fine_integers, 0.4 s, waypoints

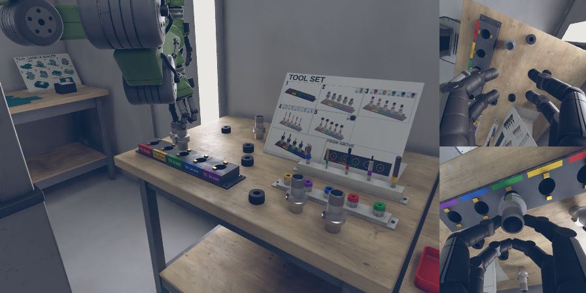R 433 96 144, 13 -4 -99, 29 96 0, 24, tips 18 -20 145, 18 20 146, -18 4 141, -18 -6 141. L 544 236 311, 0 0 -100, 94 34 0, 41, tips 18 29 146, 18 -28 146, -18 -28 146, -18 28 146. Base. Camera -162 -595 425, 68 63 -38, 66 -75 -4
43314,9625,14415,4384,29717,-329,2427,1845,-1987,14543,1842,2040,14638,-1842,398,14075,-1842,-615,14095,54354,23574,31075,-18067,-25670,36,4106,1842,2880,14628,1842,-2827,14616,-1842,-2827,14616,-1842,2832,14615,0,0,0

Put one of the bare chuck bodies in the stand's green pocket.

43285,9727,13397,4391,29749,-328,1013,1839,601,13316,1842,-1783,12596,-1842,-1537,12905,-1842,1328,12828,54366,23634,31043,-18069,-25672,38,4136,1842,2903,14634,1842,-2862,14623,-1842,-2862,14622,-1842,2866,14622,-50,52,0
